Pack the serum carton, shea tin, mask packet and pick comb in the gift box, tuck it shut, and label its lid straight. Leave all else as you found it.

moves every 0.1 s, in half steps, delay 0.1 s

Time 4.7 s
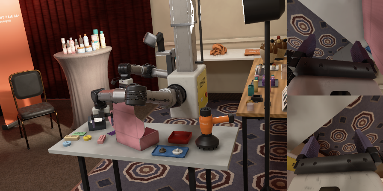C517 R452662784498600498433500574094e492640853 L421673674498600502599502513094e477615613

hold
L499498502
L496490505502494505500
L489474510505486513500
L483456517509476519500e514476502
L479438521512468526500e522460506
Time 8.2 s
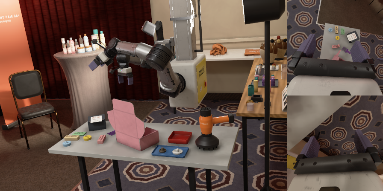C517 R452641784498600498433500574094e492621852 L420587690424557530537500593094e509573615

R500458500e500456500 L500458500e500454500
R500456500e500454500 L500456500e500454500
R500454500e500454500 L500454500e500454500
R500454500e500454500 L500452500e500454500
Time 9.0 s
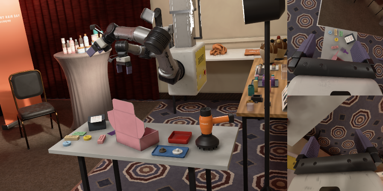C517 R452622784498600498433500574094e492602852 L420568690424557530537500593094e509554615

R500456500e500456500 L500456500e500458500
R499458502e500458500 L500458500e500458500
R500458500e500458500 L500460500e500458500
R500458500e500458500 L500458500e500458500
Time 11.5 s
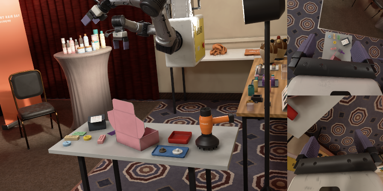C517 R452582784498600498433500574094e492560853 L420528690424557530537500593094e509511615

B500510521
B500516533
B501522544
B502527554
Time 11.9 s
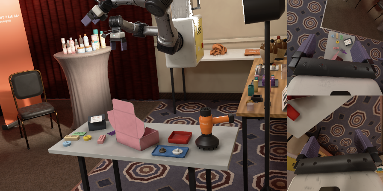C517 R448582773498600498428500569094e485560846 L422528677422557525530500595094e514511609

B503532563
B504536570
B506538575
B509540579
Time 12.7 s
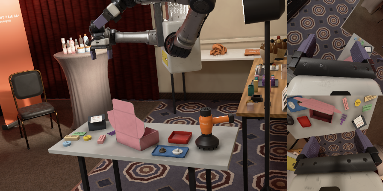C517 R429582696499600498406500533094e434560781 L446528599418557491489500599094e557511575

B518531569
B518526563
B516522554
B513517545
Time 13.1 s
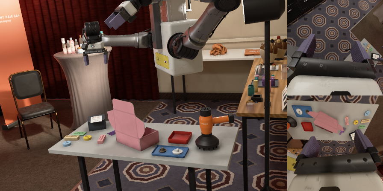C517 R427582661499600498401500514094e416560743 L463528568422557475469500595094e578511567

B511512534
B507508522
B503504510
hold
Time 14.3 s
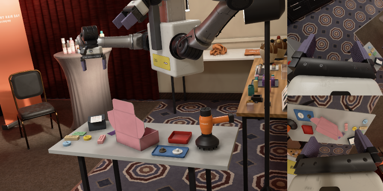C517 R425587651499600497401499511094e408559728 L472528557425557468461500592094e588511565

R458572571500524500500e500540581
R457572573500526500500
R456572572501530498500
R456572572503532499500
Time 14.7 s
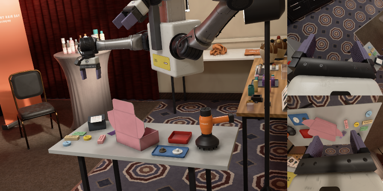C517 R416602666499600497404500529074e407567745 L472528557425557468461500592094e588511565

R457574573502532501500
R458574571500534500500
R458574571500536500500
R457574568500538500500
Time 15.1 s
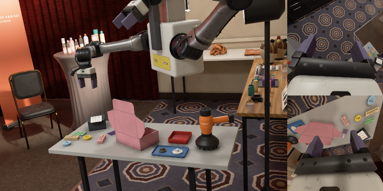C517 R407618681499600498414500551074e411576761 L472528557425557468461500592094e588511565

R459576569500538500500
R458576571500538500500
R459576569502540501500
R459576569502540501500
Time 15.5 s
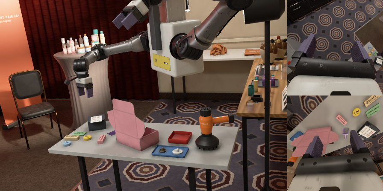C517 R399634696499600499432500573074e417582774 L472528557425557468461500592094e588511565

R459576569500540500500
R458574571500540500500
R456574570500538500500
R456574570500538500500
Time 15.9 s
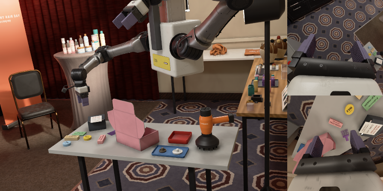C517 R390650710499600500456500590074e422587783 L472528557425557468461500592094e588511565

R458574571500538500500
R457572573500536500500
R458572571500534500500
R458572571500534500500
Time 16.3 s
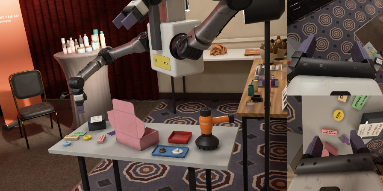C517 R381666726500600500482500598074e426592787 L472528557425557468461500592094e588511565

R458572571500534500500
R456574570500534500500
R458578567500532500500
R463582560502532501500
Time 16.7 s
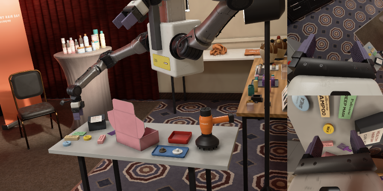C517 R372682741500600500507500600074e428597787 L472528557425557468461500592094e588511565

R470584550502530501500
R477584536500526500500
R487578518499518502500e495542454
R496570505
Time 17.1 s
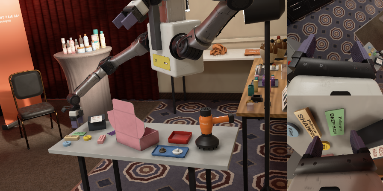C517 R366699751501600500527500596074e428607780 L472528557425557468461500592094e588511565

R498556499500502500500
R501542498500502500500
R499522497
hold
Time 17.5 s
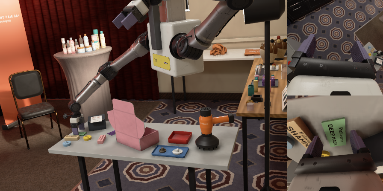C517 R366710751500600500530500595074e428614771 L472528557425557468461500592094e588510565

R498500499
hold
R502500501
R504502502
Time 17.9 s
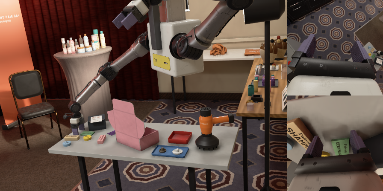C517 R366710751500600500530500595074e428615770 L472528557425557468461500592094e588510565

R507504503
R509506504
R511506505
R509506504
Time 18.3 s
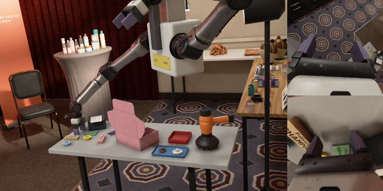C517 R367711751500600500530500595074e428615771 L472528557425557468461500592094e588510565

R509506504
R507508503500502500500
R504508502
R501508498
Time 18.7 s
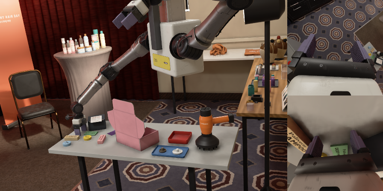C517 R369713752500600500531500595074e429615773 L472528557425557468461500592094e588510565

hold
hold
hold
R499498502500500500476
hold
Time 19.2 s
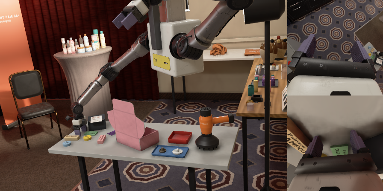C517 R369714752500600500531500595074e429616772 L472528557425557468461500592094e588510565

R500500500
hold
hold
hold
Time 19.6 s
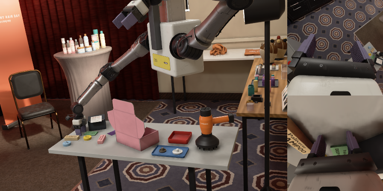C517 R369714752500600500531500595051e429616772 L472528557425557468461500592094e588510565

hold
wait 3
R496472498
R489444495500500500540
R476424491501506503540
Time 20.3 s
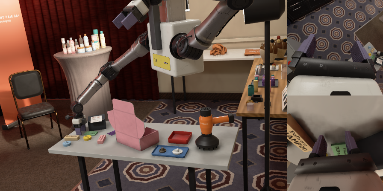C517 R369710752500600500531500595050e429615773 L472528556425557468461500592094e588510565

R472424485504518506540
R473440477508540515540
R479460479513558524537e490474508
R492478483517570525500e489484499
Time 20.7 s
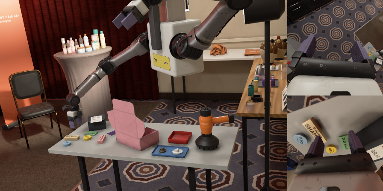C517 R363696748492600505549499587071e427607779 L472528557425557468461500592094e588510565

R504484486521574525500
R519488487527580522500
R531492490531586519500
R544494496535588514500
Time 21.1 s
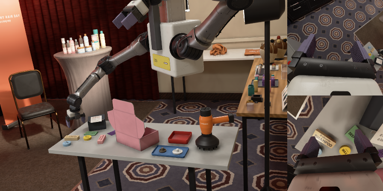C517 R365693745485594529587499548094e425605777 L472528557425557468461500592094e588511565

R554498498538588509500
R563504498539584502500
R564510499536576499500
R559520501525554498500
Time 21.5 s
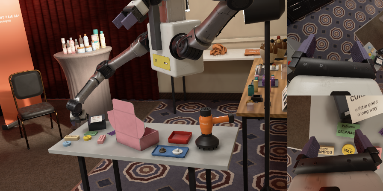C517 R376693745507582557599499489094e424611768 L472528557425557468461500592094e588511565

R548534505512528497500
R533546515503510497500
R518552519501504498500
R507546519
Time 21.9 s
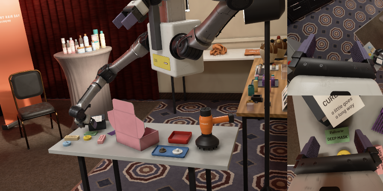C517 R385700747520577561595500469094e426617763 L472528557425557468461500592094e588511565

R504536515
R503520508
R500508504
hold
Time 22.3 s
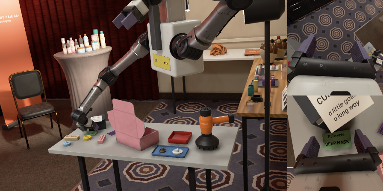C517 R386707750520577561595500469094e427621761 L472528557425557468461500592094e588511565

hold
R503510503
R504518506e502504492
R506520507e500504491
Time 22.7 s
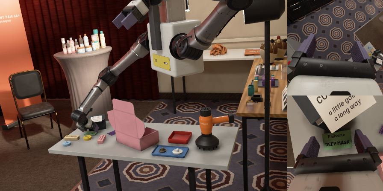C517 R386708750520577561595500469094e428621760 L472528557425557468461500592094e588511565

R503514503
hold
R499502502
R497500501500500500489
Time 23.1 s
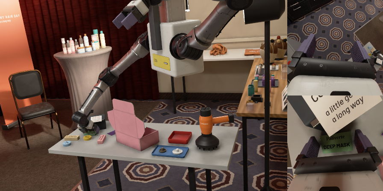C517 R387711751520577561595500469094e428622759 L472528557425557468461500592094e588511565

R500500500
hold
hold
hold
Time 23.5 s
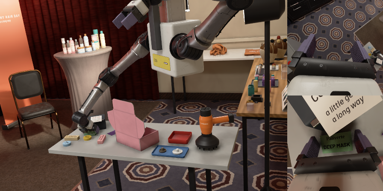C517 R387711751520577561595500469088e428622759 L472528557425557468461500592094e588511565

hold
R500500500500500500497
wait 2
R500478500
R499454497
R499440484
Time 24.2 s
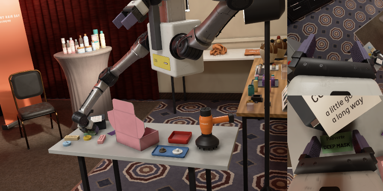C517 R387709751520577561595500469084e428621760 L472528556425557468461500592094e588511565

R503438466
R513428449
R523416445
R536408451
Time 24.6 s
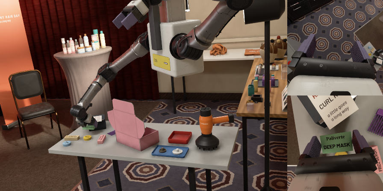C517 R388696744520577561595500469084e426615766 L472528556425557468461500592094e588511565

R551410462
R567416478500502500500e498456543
R581424491499508502500e495442548
R596438503493526510500e508444563
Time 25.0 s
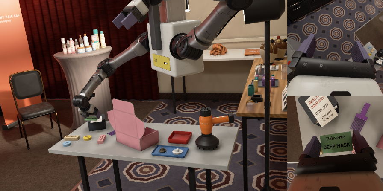C517 R398677736519577561595500469084e425607773 L472528556425557468461500592094e588511565

R605454507485548517500e528460577
R614470507480564519500
R617484504480574519500
R620498494480584515500
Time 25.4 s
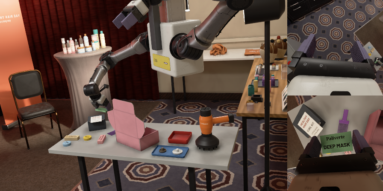C517 R419666737526585547582507443084e430598788 L472528557425557468461500592094e588511565

R619508482482590511500
R613518466482594505500
R607526450483596499500
R595534434486592491500
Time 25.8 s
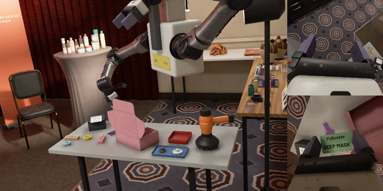C517 R443667733537592515533502405084e441596802 L472528557425557468461500592094e588511565

R584536420486588487500
R570540407489582482500
R561540403490574478500
R546540402490564478500
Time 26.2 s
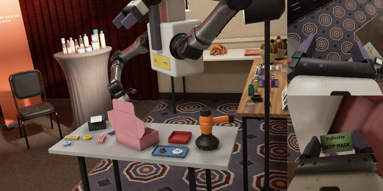C517 R461674718543588481470494405084e446604802 L472528557425557468461500592094e588511565

R534536408490556478500
R524532421492548479500
R517532435496538480500
R509536458497522488500
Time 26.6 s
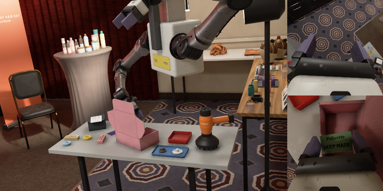C517 R469681699544580458434497425084e448618795 L472528557425557468461500592094e588511565

R504536478498510495500
R501524494
R501510498
hold
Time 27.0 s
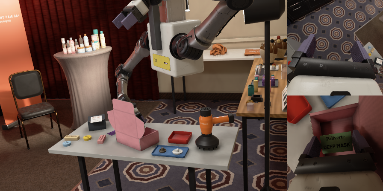C517 R470688693544577453426500432084e450624791 L472528557425557468461500592094e588511565

hold
R499530502
R499560502
R503572499e507524479
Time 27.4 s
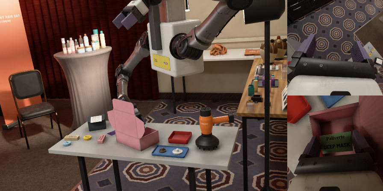C517 R470690693543577453426500432084e451625790 L472528557425557468461500592094e588511565

R501566498
R497556501
R499546502
R500532500
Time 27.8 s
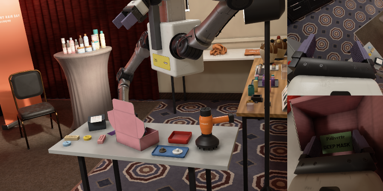C517 R470704693544576453426500432084e453630786 L472528557425557468461500592094e588510565

R500522500500500500510
hold
hold
R500500500
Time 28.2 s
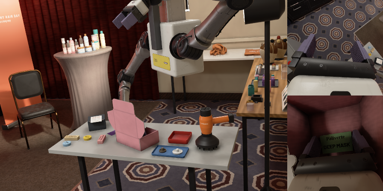C517 R470710693544576453426500432086e454632784 L472528557425557468461500592094e588510565

hold
hold
hold
R500470500
R500440500500500500460
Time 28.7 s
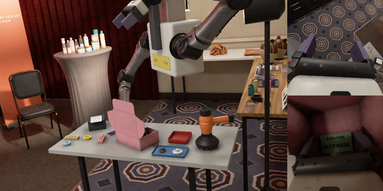C517 R470710693544576453426500432094e454632784 L472528557425557468461500592094e588510565

R497422503500500500460
R498418504500502500460
R499426517500512500500
R495440540500526500460
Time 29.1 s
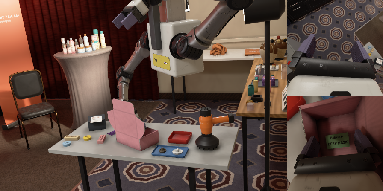C517 R470695693543577452426500433089e452626790 L472528557425557468461500592094e588511565

R488460569498548499466
R478478589498566499500
R473494596498570499500
R469500589498566499500e547428566
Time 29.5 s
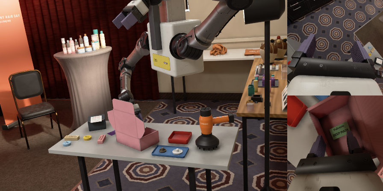C517 R467686706526576441409500459053e458613806 L472528557424557468461500592094e588511565

R471504572498556499500e541448545
R476506551498542499500e541472530
R481506535498532499500e553492524
R481506531498528499500e562502522
